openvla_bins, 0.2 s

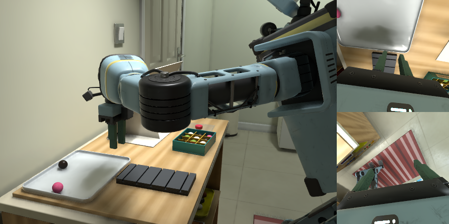R 467 -187 1486, -1 96 27, 63 -20 75, 110. L -148 87 883, -2 96 27, 40 -24 89, 32. Base. Camera 423, 2 -96 -27

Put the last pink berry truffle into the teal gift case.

128 128 128 128 128 128 255 102 135 102 128 128 128 75 128 128 128
